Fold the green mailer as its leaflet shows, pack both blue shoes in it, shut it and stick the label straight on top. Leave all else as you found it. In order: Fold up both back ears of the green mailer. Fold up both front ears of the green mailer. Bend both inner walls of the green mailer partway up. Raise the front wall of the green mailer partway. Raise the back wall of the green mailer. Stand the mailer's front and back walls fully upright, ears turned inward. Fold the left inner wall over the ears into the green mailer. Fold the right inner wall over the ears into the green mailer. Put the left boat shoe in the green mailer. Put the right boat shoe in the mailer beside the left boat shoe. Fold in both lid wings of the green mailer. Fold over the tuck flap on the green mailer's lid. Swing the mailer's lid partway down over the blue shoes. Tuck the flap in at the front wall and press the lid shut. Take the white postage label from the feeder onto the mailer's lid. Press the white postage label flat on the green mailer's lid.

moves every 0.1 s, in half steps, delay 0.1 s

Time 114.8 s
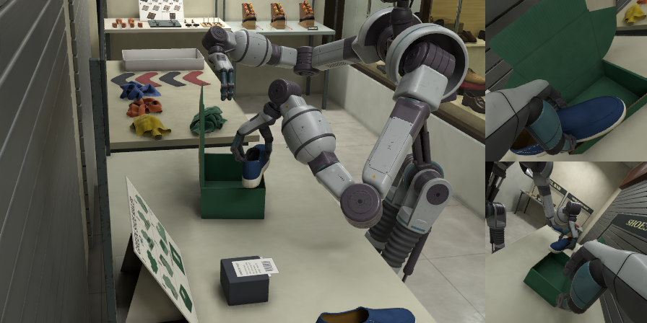C522 R489661811504598478518478404043t521526653i530590654m505589655e577642886 L515687715513599499599487492056t520479653i530404655m506401654e591690630

L459510600500484494500
L469516589499492496500
L480520573500498500500
L489514543t504469493
hold
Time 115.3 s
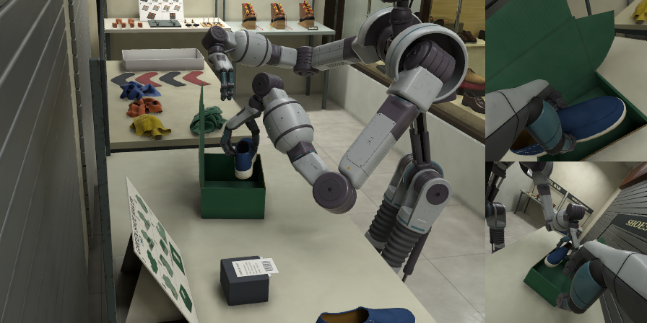C522 R489661812504597478518478404043t521526653i530590654m505589655e577642887 L507691737518598500598482502056t520479653i530404655m506401654e576692656

hold
hold
hold
hold
L504530501502498501500e516508490
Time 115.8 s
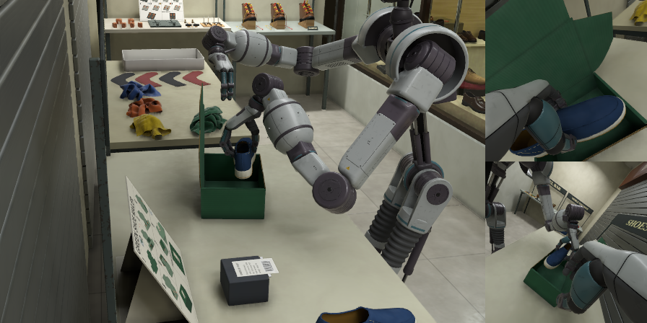C522 R489661811504597478518478404043t521526653i530590654m505589655e577642887 L506691738517599500598483502056t521479653i530404655m506402654e576693657

L508560500502494501500
L513582500502492499500
L509580499504494501500
L508580500502496501500
L508576500
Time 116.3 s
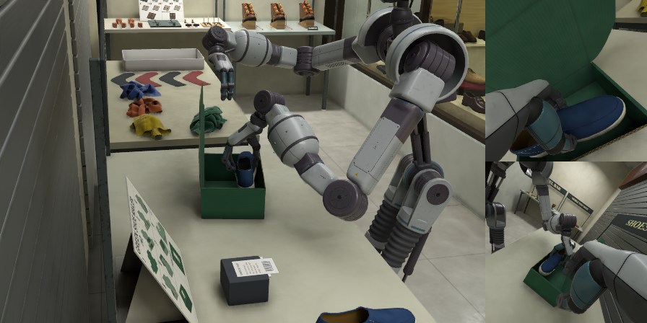C522 R489661811504597478518478404043t521526653i530590654m505589655e577642887 L508707738517598503598483506056t521479653i530404655m506402654e584698654

L506566502502498501500e533512489
L502558499
L501544498
L502530499
L500514500
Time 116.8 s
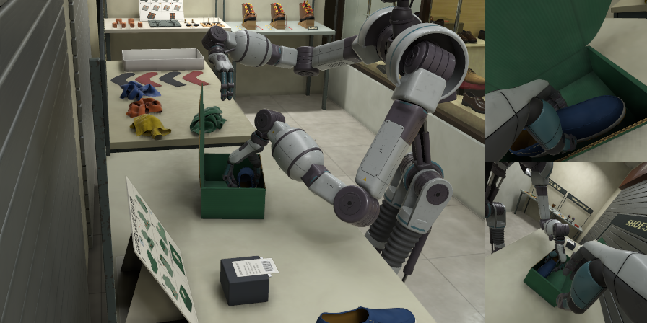C522 R489661811504597478518478404043t521526653i530590654m505589655e577642887 L509723738517598504598483507056t521479653i530404655m506402654e592701652

hold
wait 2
Lt501484497i500512498m500505499
L500496500t501500500i500501500m500501500
Lt500501500i500499500m500499500
L500494500
